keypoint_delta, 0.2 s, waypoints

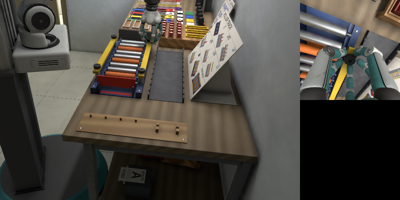R 32 531 1337, 1 100 0, 77 0 -64, 37, tips 0 -26 147, 25 -8 146, 16 21 147, -16 21 147, -25 -8 147. Base. Camera 1425, 3 56 83, 100 -6 0

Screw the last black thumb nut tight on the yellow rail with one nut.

R500499500492501475507501524t500500500i500500500m500500500r500500500l500500500 B500500500
